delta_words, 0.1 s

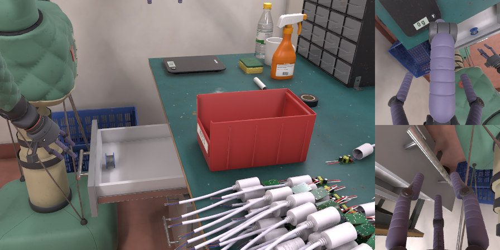R -383 651 1020, 42 84 35, -85 50 -16, 50. L -77 223 1281, 0 100 0, 19 0 -98, 102. Camera 1228, 0 47 88, 100 -1 0

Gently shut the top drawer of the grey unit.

R right 1 down 2 tipaway 0 L right 0 tipaway 0
